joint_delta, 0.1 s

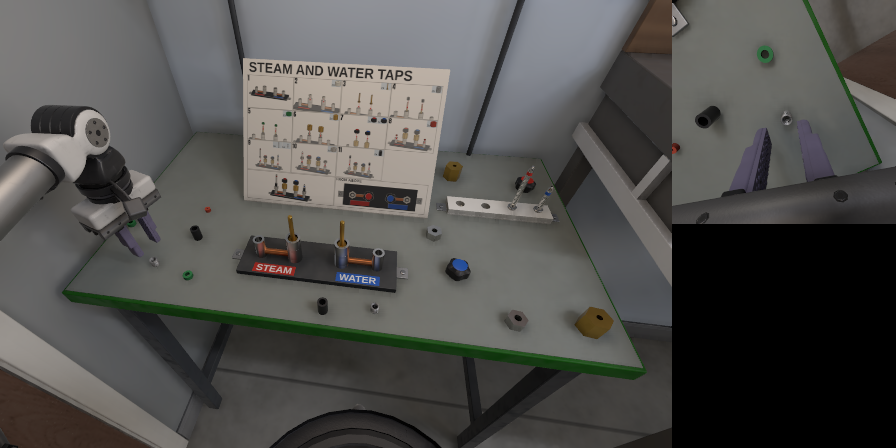R joints -97 98 86 93 81 94 111, 586 413 65, 0 -1 -100, -95 30 0, 28. Torso joints 574. Base. Head 8 46. Camera 250 12 517, 69 10 -72, 15 -99 0

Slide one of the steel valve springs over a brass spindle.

R499492511503513489501500 B500500500
